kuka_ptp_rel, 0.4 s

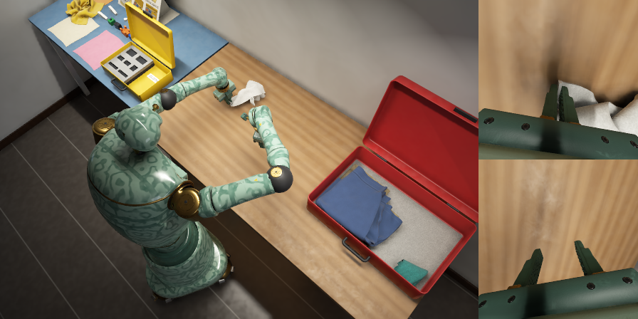R joints 117 42 -105 103 -112 90 -77, 535 -189 199, 16 6 -98, 92 34 17, 55. L joints 83 7 -74 24 94 -85 -57, 694 198 16, 14 -2 -99, 98 -14 15, 6. Torso joints 271. Base. Camera -128 -789 1533, 33 40 -86, 66 -74 -9

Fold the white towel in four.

R: PTP_REL {A1 -0.07, A2 0.07, A3 -0.02, A4 0.11, A5 -0.05, A6 -0.08, A7 0.09}
L: PTP_REL {A1 0.28, A2 -1.07, A3 0.16, A4 -2.27, A5 0.00, A6 0.46, A7 -1.34}
L: GRIP(7.2)
